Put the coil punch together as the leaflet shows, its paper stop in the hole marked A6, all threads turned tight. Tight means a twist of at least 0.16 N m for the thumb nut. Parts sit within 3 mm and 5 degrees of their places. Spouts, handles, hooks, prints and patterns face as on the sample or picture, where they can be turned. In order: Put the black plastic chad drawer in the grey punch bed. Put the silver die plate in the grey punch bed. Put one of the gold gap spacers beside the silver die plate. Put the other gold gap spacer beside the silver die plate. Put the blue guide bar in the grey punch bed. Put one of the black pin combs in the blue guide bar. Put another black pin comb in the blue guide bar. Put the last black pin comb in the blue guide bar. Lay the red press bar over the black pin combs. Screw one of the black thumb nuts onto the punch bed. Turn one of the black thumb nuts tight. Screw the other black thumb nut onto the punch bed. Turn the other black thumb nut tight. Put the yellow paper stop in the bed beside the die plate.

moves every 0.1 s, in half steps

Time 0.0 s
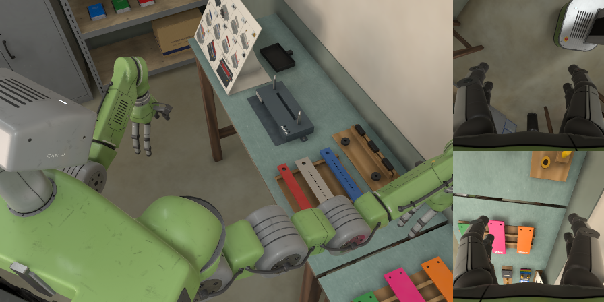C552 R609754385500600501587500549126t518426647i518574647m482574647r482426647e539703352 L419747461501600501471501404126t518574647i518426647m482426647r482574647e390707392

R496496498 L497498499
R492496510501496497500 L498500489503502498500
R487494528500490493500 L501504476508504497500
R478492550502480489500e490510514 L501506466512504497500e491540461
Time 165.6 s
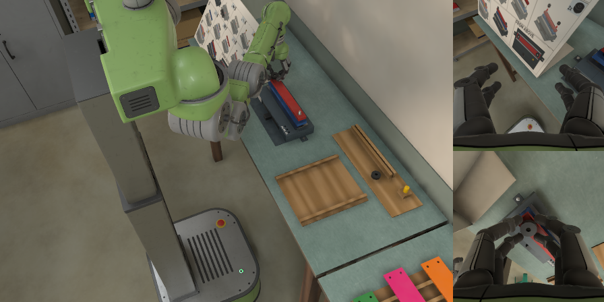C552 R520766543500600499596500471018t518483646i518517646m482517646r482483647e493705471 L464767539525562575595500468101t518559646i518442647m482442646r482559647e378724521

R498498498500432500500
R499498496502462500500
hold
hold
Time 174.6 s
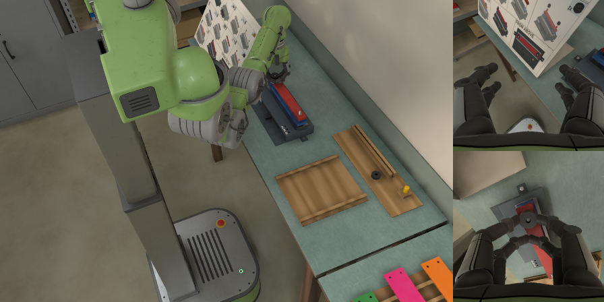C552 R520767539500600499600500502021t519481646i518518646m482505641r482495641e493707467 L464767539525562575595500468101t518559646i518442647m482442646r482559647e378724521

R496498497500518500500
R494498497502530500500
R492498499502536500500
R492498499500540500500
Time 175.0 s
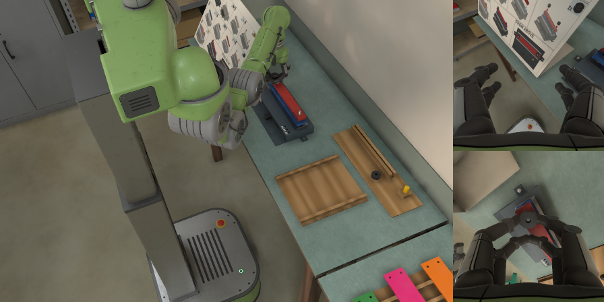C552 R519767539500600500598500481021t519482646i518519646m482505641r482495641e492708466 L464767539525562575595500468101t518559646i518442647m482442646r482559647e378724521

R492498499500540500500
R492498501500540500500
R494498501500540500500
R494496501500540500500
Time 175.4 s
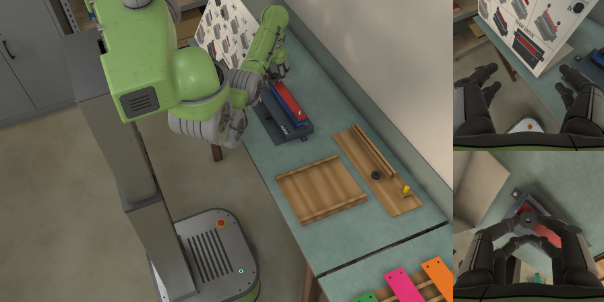C552 R518767539500600500589500454021t519482646i518519646m482505641r482495641e492709467 L464767539525562575595500468101t518559646i518442647m482442646r482559647e378724521

R494498501500540500500
R494498501500540500500
R494498501500540500500
R494498501500540498500
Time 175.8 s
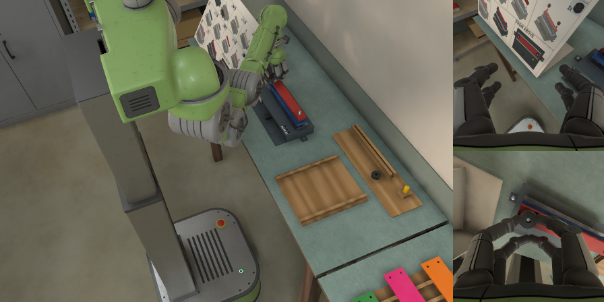C552 R517767540500600499571500430021t519482646i518519646m482505641r482495641e491710467 L464767539525562575595500468101t518559646i518442647m482442646r482559647e378724521

R493498503500542498500
R495498503502542500500
R495496503502540500500
R495496503500540500500
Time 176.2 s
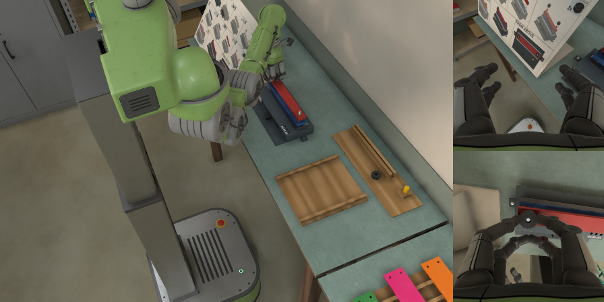C552 R516767541500600500548500412021t519482646i518519646m482505641r482495641e491711468 L464767539525562575595500468101t518559646i518442647m482442646r482559647e378724521

R495498503500540500500
R497498504500540500500
R497496504500540500500
R497498504500540500500
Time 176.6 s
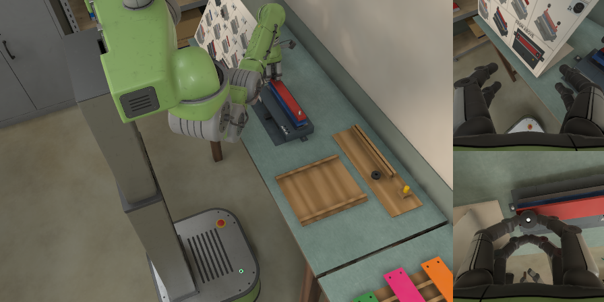C552 R516767542500600499520499402021t518482646i518519646m482505641r482495641e491711469 L464767539525562575595500468101t518559646i518442647m482442646r482559647e378724521

R497498504502540500500
R497498504502540498500
R497496504500540498500
R499496504500542500500
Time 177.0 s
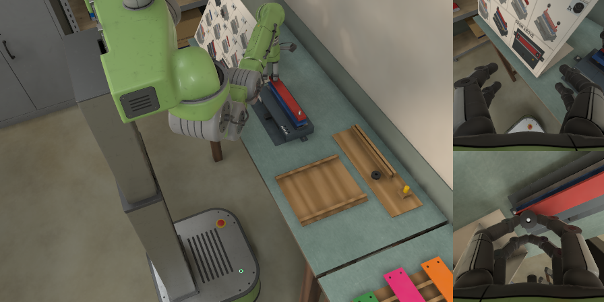C552 R516767543500600500496500400022t518482646i518519646m482505641r482495641e491711470 L464767539525562575595500468101t518559646i518442647m482442646r482559647e378724521

R499498504500542500500
R499498504500542500500
R499496504500542500500
R500498502502540500500t502526488i499461479r500522487
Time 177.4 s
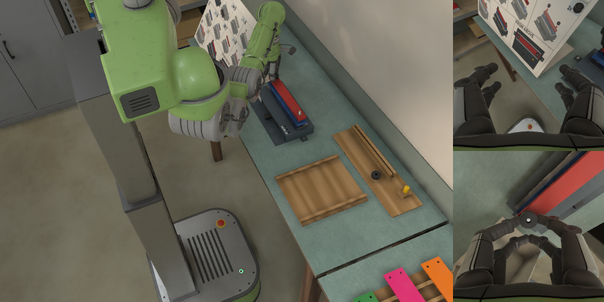C552 R516767545500600499468499405022t516481646i518519646m482505641r482495641e492711472 L464767539525562575595500468101t518559646i518442647m482442646r482559647e378724521

R500498502502528500500
R498498500
Ri499461478
Ri499462479
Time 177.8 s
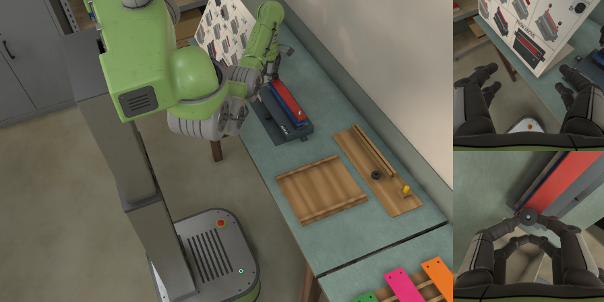C552 R515767546499600500457500410021t518482646i518518646m482505641r482495641e491711472 L464767539525562575595500468101t518559646i518442647m482442646r482559647e378724521

Ri499462479
Ri498462479
Ri498462479
Ri498462479
R507498495500502498500i498462479
R507498495500514498500i498462479
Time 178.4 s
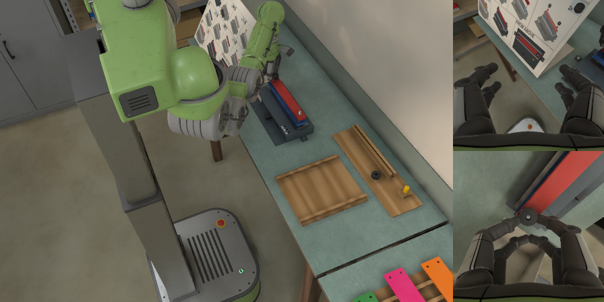C552 R515767546499600500456500410021t518482646i518518646m482505641r482495641e491711472 L464767539525562575595500468101t518559646i518442647m482442646r482559647e378724521

R509498497498526498500i498462478
R509498497498534500500i498462479
R511498498500536500500i498463479
R511498498500536498500i498463479
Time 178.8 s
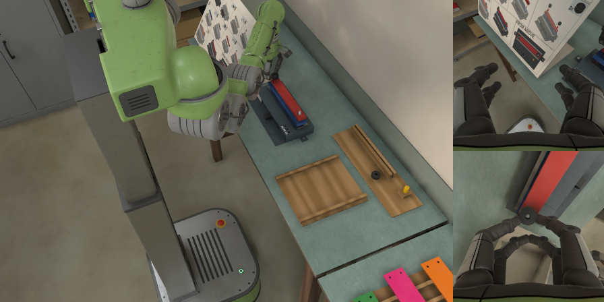C552 R515767547499600500437499423020t517482646i518518646m482505641r482495641e492710473 L464767539525562575595500468101t518559646i518442647m482442646r482559647e378724521

R513498496500534498500i498463479
R511498494500522498500i498464479r500521487
Ri497464479
Ri497464480
Rt503525488i497464480m500479488
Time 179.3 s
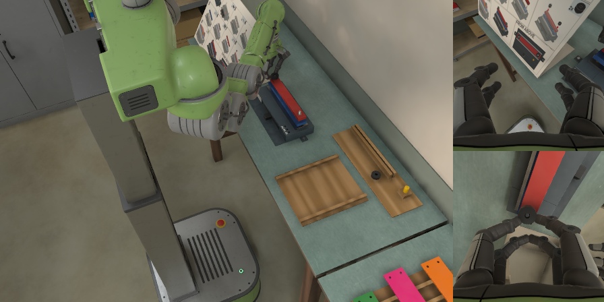C552 R515767547499600500428500430019t516482646i518517646m482505641r482495641e492710473 L464767539525562575595500468101t518559646i518442647m482442646r482559647e378724521

Ri497464480r500521488
Rt503524488i496465480m500480488r500520488
Ri496465480
Ri496465480
Rt502519492i497473487m500485492r500516492
Rt501506498i499490497m500494498r500506498
R512496488t500499500i500501500m500501500r500499500
Rt500499500i500501500
R510496490t501500499i500501499m500501499r500499499
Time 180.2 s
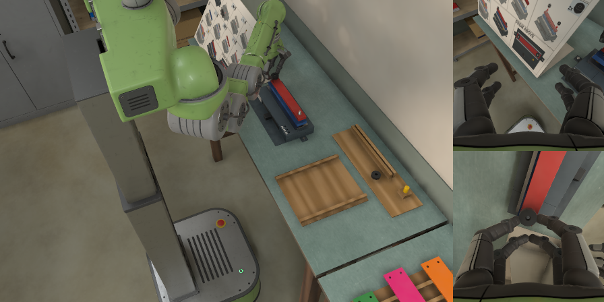C552 R517766547500600500427500431025t516480647i518521647m482507642r482493642e492710473 L464767539525562575595500468101t518559646i518442647m482442646r482559647e378724521

R508482487498498498500t500499499i500500499m500502499r500498499
R512468476499494496500t501495499i500504499m500508501r500492501
R529468452497486491500t501493500i500506500m500514503r500486503
R545476429498478489500t501496501i500505501m500514504r500486504
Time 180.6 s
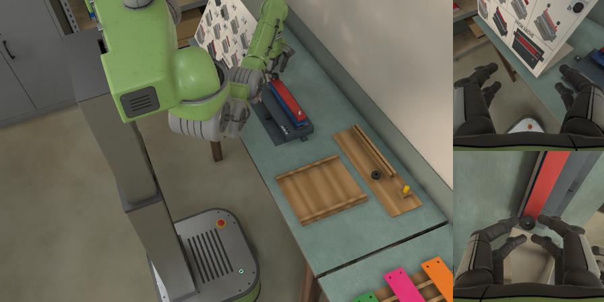C552 R520762542503600500431502428033t517475646i518524646m482514643r482486643e493712470 L464767539525562575595500468101t518559646i518442647m482442646r482559647e378724521

R556486413496474487500t501499501m500511504r500489504
R560494405494472487500r500493502
R562500406495472485500m500504501
R563502408495472485500
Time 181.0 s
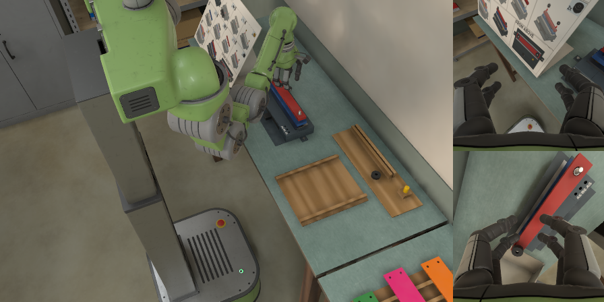C552 R531760526511599499444506417037t518474647i518526647m482524647r482476646e493719457 L464767539525562575595500468101t518559646i518442647m482442646r482559647e378724521

R562504407495472485500
R562506407495472485500
R562508408495472485500
R562510408495472485500e492522433 Le500502500
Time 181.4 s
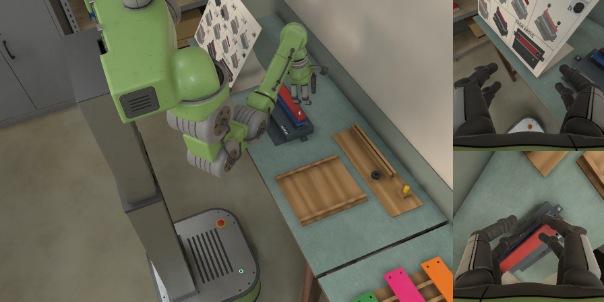C552 R546761505523597501465509407037t518474647i518526647m482526647r482474646e493725443 L464767539525562575595500468101t518559646i518442647m482442646r482559647e378724521

R562512408495472485500
R560512407497472485500
R560512407497472485500
R560514407495472485500
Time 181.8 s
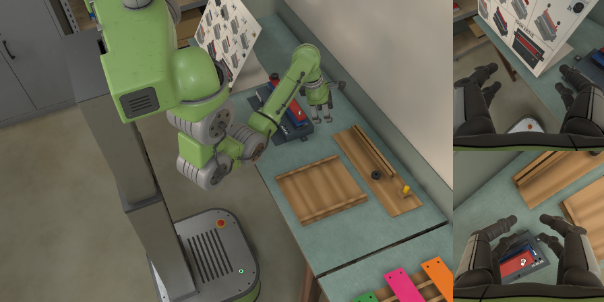C552 R559763486532595504486509401037t518474647i518526647m482526647r482474646e491730430 L464767539525562575595500468101t518559646i518442647m482442646r482559647e377724521

R561514409495474485500
R561514409497474485500
R561516409497474485500
R559518409497474485500
